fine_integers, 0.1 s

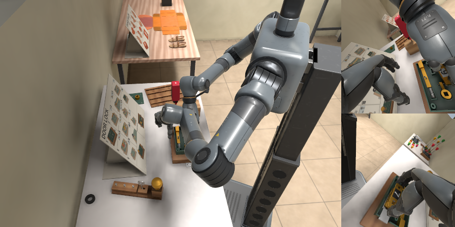R 320 74 107, 2 -8 -100, -44 89 -8, 71, tips 16 1 124, 27 88 125, 6 89 125, -13 41 62. L 429 160 142, 1 1 -100, -71 71 0, 82, tips 16 2 124, 28 -96 124, 6 -97 125, -13 -40 66. Base. Camera 89 897 1005, 29 -67 -69, -92 -39 -1
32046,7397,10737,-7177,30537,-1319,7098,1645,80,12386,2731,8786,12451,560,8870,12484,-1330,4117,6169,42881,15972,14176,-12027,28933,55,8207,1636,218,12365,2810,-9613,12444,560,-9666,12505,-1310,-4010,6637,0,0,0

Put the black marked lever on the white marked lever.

32622,8613,9122,-7056,30557,-1050,5624,1605,487,12369,2735,8519,12543,560,8705,12476,-1317,4120,6160,42828,15900,14213,-12024,28936,45,8170,1637,133,12365,2784,-9636,12440,560,-9584,12476,-1328,-4001,6592,4,0,-2
